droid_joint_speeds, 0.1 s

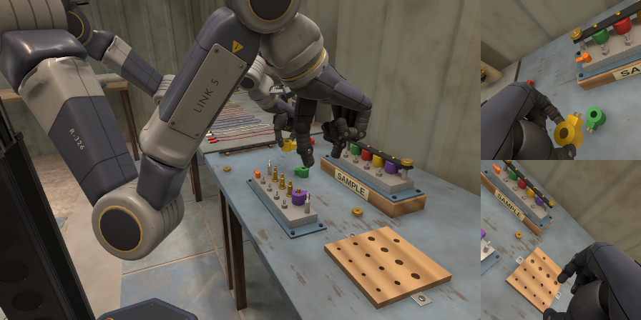R joints 48 37 -18 108 36 -109 -19, 439 -354 252, 0 0 -100, 99 17 0, 22, tips 15 21 124, 15 73 125, 7 44 74, -10 40 66, -21 39 59. L joints 1 49 -55 70 5 -87 68, 574 24 123, 0 0 -100, -94 -35 0, 14, tips 15 -27 124, 15 -68 125, 7 -45 63, -10 -41 57, -22 -41 51. Torso joints 635. Base. Camera 204 -688 425, 28 87 -41, 94 -33 -5

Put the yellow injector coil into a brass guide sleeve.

[0.00, 0.01, 0.00, 0.00, 0.00, -0.01, 0.00, 0.77, 0.000, 0.000, 0.000, 0.000, 0.000, 0.000, 0.000, 0.000, 0.000, 0.000, 0.000, 0.000, 0.000, 0.000, 0.000, -1.20, 0.36, 0.33, -0.89, -0.09, -0.63, 1.24, 1.00, 0.000, 0.000, 0.000, 0.000, 0.000, 0.000, 0.000, 0.000, 0.000, 0.000, 0.000, 0.000, 0.000, 0.000, 0.000, -0.002, 0.000, 0.000, 0.00]
